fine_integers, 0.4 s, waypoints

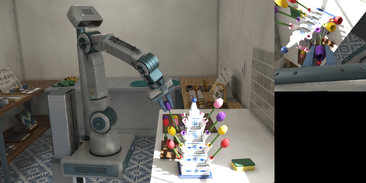R 386 -120 1263, 30 38 -88, -78 -43 -45, 24. Base. Camera 477 -1297 1608, -18 96 -23, 98 17 -4
38611,-12044,126306,-23028,12959,-1049,2363,0,0,0

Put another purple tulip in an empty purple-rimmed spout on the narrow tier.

39679,-14069,126265,-22413,13155,-1183,2141,-1,1,2
